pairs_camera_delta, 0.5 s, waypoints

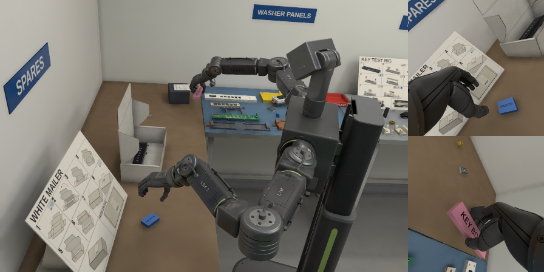R -27 -229 1921, 6 59 80, -98 -11 16, 31, tips 13 18 105, 18 64 105, 3 59 106, -10 56 102, -23 58 92. L -157 184 1178, -27 79 55, 90 42 -15, 45, tips 13 -11 104, 18 -68 105, 3 -68 106, -11 -68 102, -23 -71 91. Base. Camera 1709, 8 -86 -51

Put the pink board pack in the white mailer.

R: position x=-46 y=+54 z=-93 rotation rx=+0.1 ry=-0.5 rz=-0.2 grip=-15 thumb thumb_x=+0 thumb_y=+8 thumb_z=-1 index index_x=+0 index_y=-1 index_z=+0 middle middle_x=+0 middle_y=-7 middle_z=-2 ring ring_x=+0 ring_y=+0 ring_z=+0 little little_x=+0 little_y=+0 little_z=+0 | L: position x=+0 y=+0 z=+0 rotation rx=+0.1 ry=+0.0 rz=+0.0 grip=+1 thumb thumb_x=+0 thumb_y=+0 thumb_z=+0 middle middle_x=+0 middle_y=+0 middle_z=+0 ring ring_x=+0 ring_y=+0 ring_z=+0 little little_x=+0 little_y=+0 little_z=+0 | base forward=+0 left=+1 turn_left=+0.0
